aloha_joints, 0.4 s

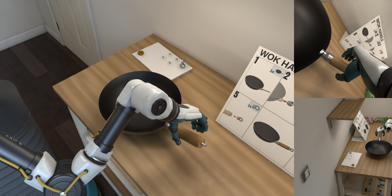R joints 29 39 103 26 -88 -8, 531 -468 104, 2 -32 -95, 100 10 -1, 63, tips 15 7 124, 21 86 125, 4 86 125, -12 85 122, -27 85 110. Torso joints 314. Base. Camera 193 -744 732, 39 55 -74, 80 -60 -3
[0.507, 0.677, 1.795, 0.452, -1.543, -0.135, 0.66, 0.015, 0.007, 0.124, 0.021, 0.086, 0.125, 0.004, 0.086, 0.125, -0.012, 0.085, 0.122, -0.027, 0.085, 0.110, 0.314, 0.000, 0.000, 0.000]

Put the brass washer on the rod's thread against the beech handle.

[0.516, 0.677, 1.806, 0.453, -1.562, -0.132, 0.66, 0.015, 0.008, 0.124, 0.021, 0.086, 0.126, 0.004, 0.086, 0.126, -0.012, 0.086, 0.122, -0.027, 0.088, 0.109, 0.315, 0.000, 0.000, -0.001]
